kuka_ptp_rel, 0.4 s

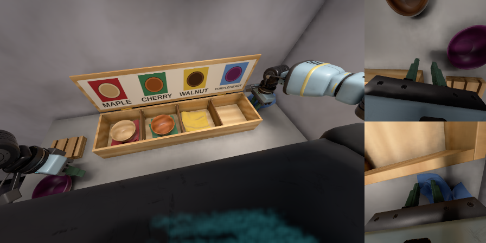R joints 104 59 -110 70 -84 67 -80, 518 -502 28, -1 0 -100, 100 0 -1, 28. L joints 82 83 -79 132 86 -76 30, 314 333 97, -6 -17 -98, 30 94 -18, 31. Torso joints 464. Base. Head -12 55. Camera 147 -14 551, 56 -11 -82, -20 -98 0

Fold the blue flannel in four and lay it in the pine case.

R: PTP_REL {A1 -1.77, A2 -1.05, A3 0.08, A4 -1.66, A5 0.28, A6 -1.45, A7 -0.57}
L: PTP_REL {A1 0.06, A2 -0.22, A3 0.03, A4 -0.14, A5 0.02, A6 -0.14, A7 0.09}
